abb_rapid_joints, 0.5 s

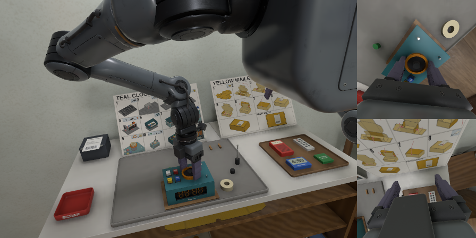R joints 8 -1 4 110 -3 -93 -1, 537 -260 214, 42 0 -91, 0 -100 0, 94. L joints 73 49 -117 123 -60 -30 -82, 282 223 95, 0 0 -100, -87 -49 0, 56. Torso joints 679. Base. Camera -278 320 557, 90 -12 -42, -18 -98 -10
T_ROB_R: MoveAbsJ [7.8,-1.5,3.7,110.4,-2.8,-93.2,-1.1], vmax, fine, tool0;
T_ROB_R: g_MoveTo 94.0;
T_ROB_L: MoveAbsJ [73.0,48.8,-117.1,122.8,-60.3,-30.1,-82.3], vmax, fine, tool0;
T_ROB_L: g_MoveTo 56.5;
Set_torso [679.3];
Set_base [0.0,0.0,0.0];

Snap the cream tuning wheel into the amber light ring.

T_ROB_L: MoveAbsJ [74.7,48.9,-115.9,125.4,-63.4,-29.2,-77.4], vmax, fine, tool0;
T_ROB_L: g_MoveTo 71.5;
Set_base [0.0,-0.1,0.0];
